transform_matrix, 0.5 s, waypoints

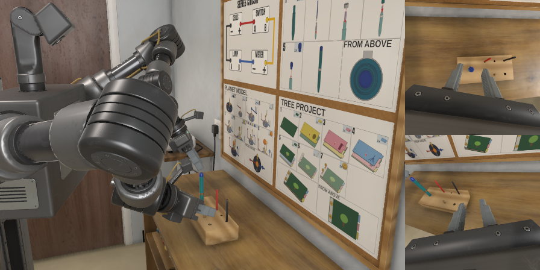R 477 -128 157, 68 54 -50, 62 -78 0, 30. L 476 145 181, 50 0 -86, 0 -100 0, 40. Camera 424 -907 540, 6 97 -24, 100 -7 -1
right matrix: 0.395 0.623 0.676 0.477 0.313 -0.783 0.538 -0.128 0.864 -0.001 -0.504 0.157; gripper: 0.030
left matrix: 0.864 0.004 0.504 0.476 0.005 -1.000 0.000 0.145 0.504 0.003 -0.864 0.181; gripper: 0.040

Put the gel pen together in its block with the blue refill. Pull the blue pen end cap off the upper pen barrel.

right matrix: 0.394 0.622 0.676 0.476 0.312 -0.783 0.538 -0.128 0.864 -0.001 -0.503 0.157
left matrix: 0.862 0.004 0.507 0.441 0.005 -1.000 0.001 0.145 0.507 0.002 -0.862 0.250
